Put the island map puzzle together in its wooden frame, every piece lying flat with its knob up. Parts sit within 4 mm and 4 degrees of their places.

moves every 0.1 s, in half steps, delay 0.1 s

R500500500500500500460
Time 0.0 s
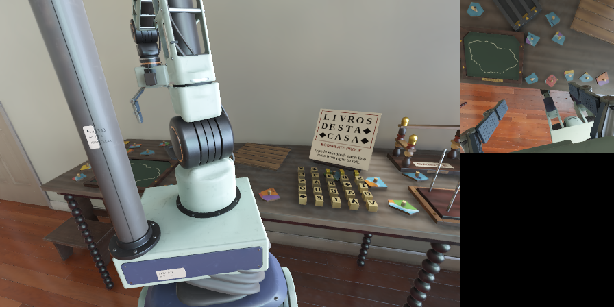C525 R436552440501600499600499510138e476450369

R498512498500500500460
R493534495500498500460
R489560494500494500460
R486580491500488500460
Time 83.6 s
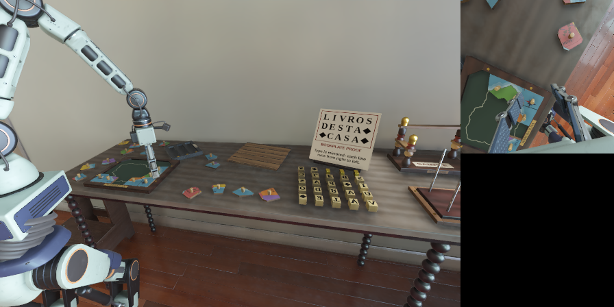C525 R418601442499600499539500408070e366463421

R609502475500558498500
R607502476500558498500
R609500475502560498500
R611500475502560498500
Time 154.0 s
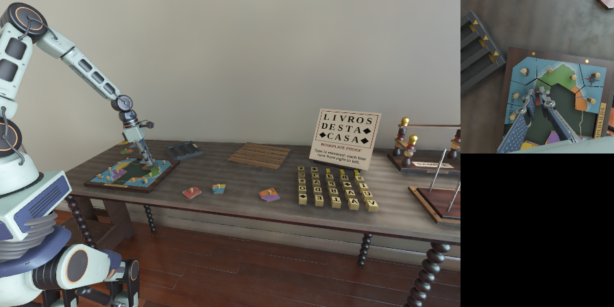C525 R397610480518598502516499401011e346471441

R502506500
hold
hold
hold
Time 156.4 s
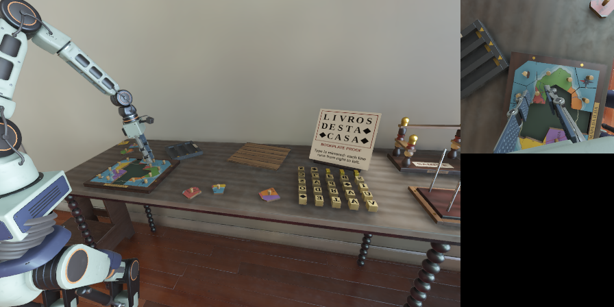C525 R399603478518598502516500401043e345468438

R583490452499516504500
R602498442499524506500
R607500439499532506500
R605500439499536506500
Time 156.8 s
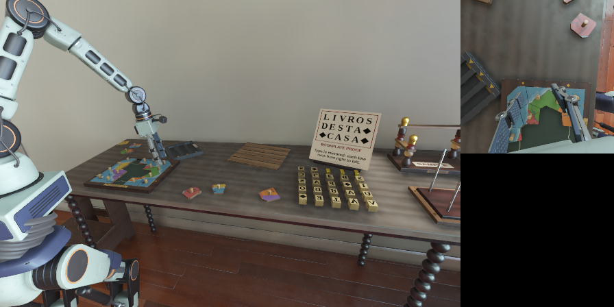C525 R417601468514599500502499400070e355468435

R603502440500536508500
R605502439502536508500
R605500439501536506500
R607500437501536506500
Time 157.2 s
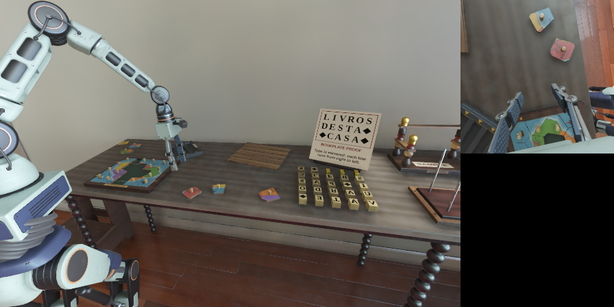C525 R440601455507600497475499403070e370473435

R605502439504534507500
R605502439503534505500
R600500442503532505500
R591500448503524503500
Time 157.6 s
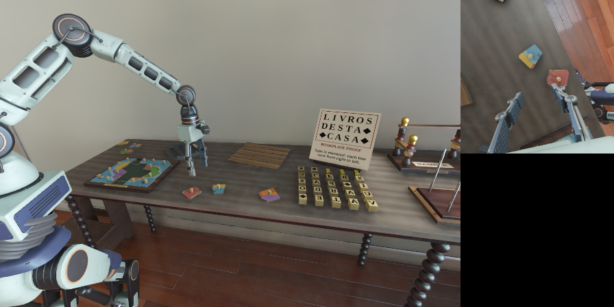C525 R466601440500600498448498415070e392485431

R578502454502516502500
R561500463502510500500
R544500476
R524500486
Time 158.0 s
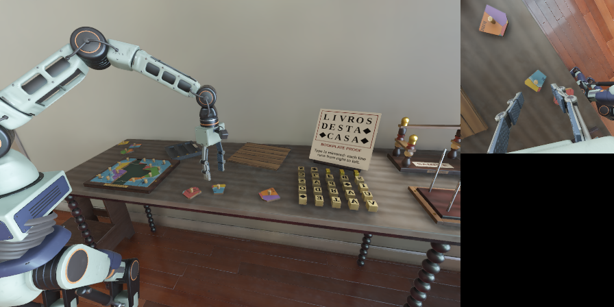C525 R479601432499600499441499420070e402493426

hold
hold
R500500500
hold
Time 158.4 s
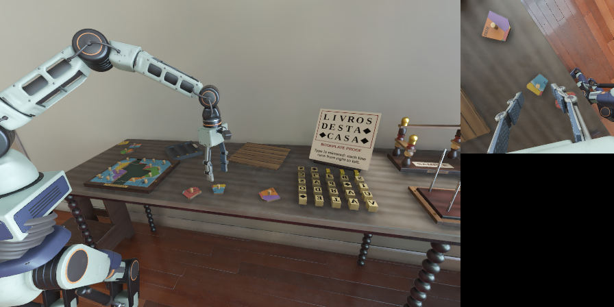C525 R480601431499600499441499419070e402493426

R500516500500500500460
R500544500
R500560500
R500556500
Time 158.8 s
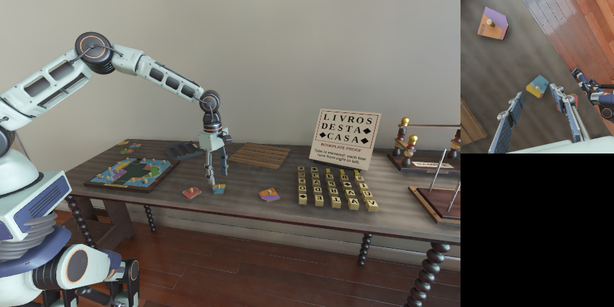C525 R480607431499600499441499419059e403495426

R500536500
R500516500
R500506500500500498477
R500502500
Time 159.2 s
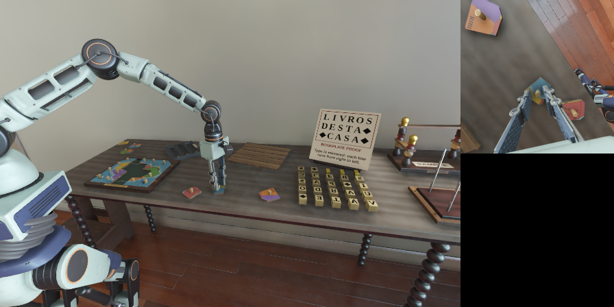C525 R480614431500600499441499419024e405499427

hold
hold
hold
hold
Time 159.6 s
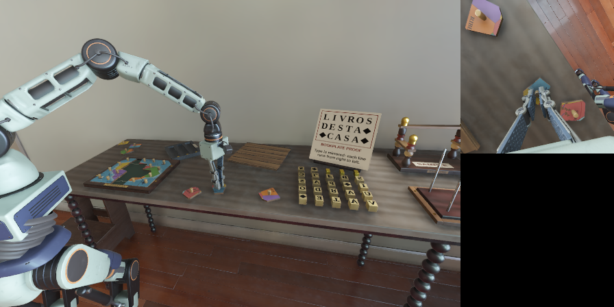C525 R480614431500600499441499419011e405499427

R500486500
R500460500
R489444507
R473444516500496502500
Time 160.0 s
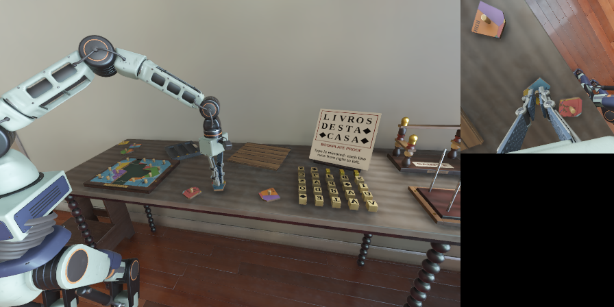C525 R480609431500600499441499419010e404497427

R449458530500484502500
R428474545500468500500
R419490549498456500500
R424498546498446500500
